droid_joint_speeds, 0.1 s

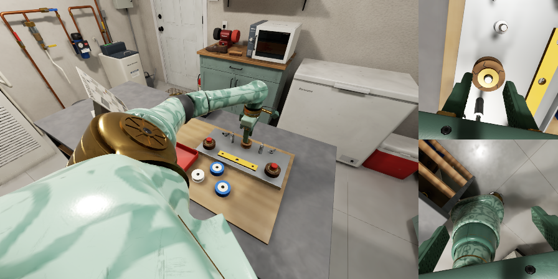R joints 79 46 -80 124 -139 116 -142, 375 -172 163, 0 0 -100, 0 -100 0, 110. L joints 51 59 -45 73 104 -108 -17, 482 499 84, 0 -2 -100, -84 -55 1, 42. Torso joints 392. Base. Head 64 42. Camera 85 75 575, 32 66 -68, 90 -44 0

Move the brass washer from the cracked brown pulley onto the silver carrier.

[0.00, 0.00, 0.00, -0.01, 0.00, 0.00, -0.01, 0.00, 0.01, -0.01, 0.00, -0.02, 0.00, 0.00, -0.01, 0.62, 0.000, 0.000, 0.000, 0.00, 0.00, 0.00]
